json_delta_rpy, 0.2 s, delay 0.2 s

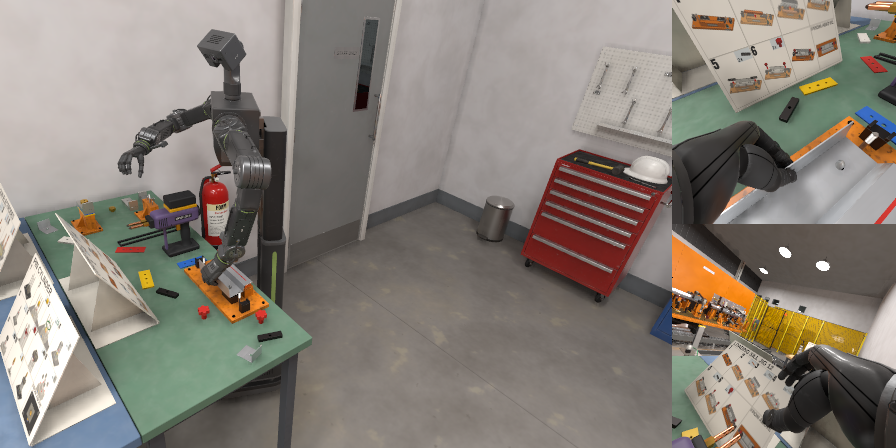R 422 50 339, 1 63 -78, 56 64 52, 40, tips 13 13 105, 18 66 106, 4 66 105, -10 66 102, -23 68 91. L 156 388 77, -12 -51 -85, -92 -27 30, 0, tips 12 -33 105, 17 -44 106, 4 -44 104, -10 -42 103, -23 -40 92. Base. Camera 150 1645 1009, -29 -83 -49, -96 27 10

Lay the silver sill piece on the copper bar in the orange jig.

{"left": {"position": {"x": -0.2, "y": -1.0, "z": -3.0}}}
